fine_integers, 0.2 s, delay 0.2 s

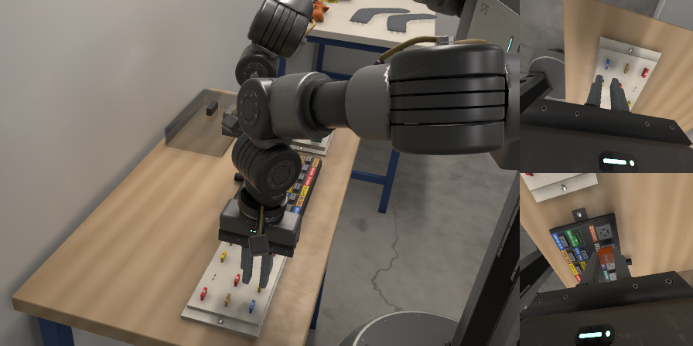R 544 46 87, 0 0 -100, 97 -26 0, 25. L 528 328 66, 0 0 -100, 96 -26 0, 16. Camera 551 938 639, -2 -85 -53, -100 -1 7
54355,4589,8742,-24925,-19088,47,2465,52759,32768,6622,24932,19049,6,1587

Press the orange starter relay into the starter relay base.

55329,7350,7681,-24939,-19097,-52,30,53008,34798,4945,24939,19073,39,1587
